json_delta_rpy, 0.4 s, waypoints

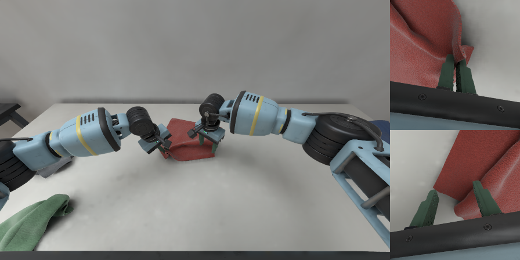R 552 -55 849, -1 1 -100, 64 76 0, 56. L 541 133 838, 17 -20 -96, -62 74 -27, 6. Base. Head 0 46. Camera 192 1 1320, 70 0 -72, 0 -100 0

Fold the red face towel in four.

{"right": {"position": {"x": -0.1, "y": -0.6, "z": -4.3}, "rotation": {"roll": 0.1, "pitch": -0.1, "yaw": 0.0}}, "left": {"position": {"x": -0.4, "y": -0.2, "z": -0.2}, "rotation": {"roll": 0.1, "pitch": -0.1, "yaw": -0.1}, "grip": 0.07}, "base": {"forward": 0.1, "left": 0.0, "turn_left": 0.0}, "head": {"pan": 0.0, "tilt": 0.1}}
